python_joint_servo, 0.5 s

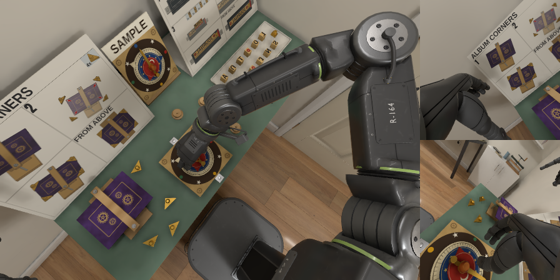R joints 110 57 -124 120 114 -38 -40, 415 -135 107, 0 0 -100, 9 100 0, 29, tips 13 19 104, 20 60 105, 5 60 105, -9 34 55, -18 32 50. L joints 123 58 -112 116 77 -68 61, 524 222 256, 0 0 -100, -100 0 0, 81, tips 13 10 103, 18 -89 104, 3 -90 105, -11 -90 102, -24 -88 86. Torso joints 677. Base. Camera 347 -50 685, 11 -26 -96, -78 -62 8
right.servo_j([1.911, 0.994, -2.160, 2.095, 1.998, -0.664, -0.691])
right.gripper.move(0.029)
right.move_thumb(0.013, 0.019, 0.104)
right.move_index(0.020, 0.060, 0.105)
right.move_middle(0.005, 0.060, 0.105)
right.move_ring(-0.009, 0.034, 0.055)
right.move_little(-0.018, 0.032, 0.050)
left.servo_j([2.151, 1.009, -1.953, 2.021, 1.336, -1.195, 1.064])
left.gripper.move(0.081)
left.move_thumb(0.013, 0.010, 0.103)
left.move_index(0.018, -0.089, 0.104)
left.move_middle(0.003, -0.090, 0.105)
left.move_ring(-0.011, -0.090, 0.102)
left.move_little(-0.024, -0.088, 0.086)
torso.move(0.677)
base.move(0.000, 0.000, 0.000)

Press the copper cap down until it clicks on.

right.servo_j([2.061, 1.211, -2.142, 2.325, 1.739, -0.746, -0.196])
left.servo_j([2.149, 1.008, -1.954, 2.018, 1.335, -1.194, 1.063])
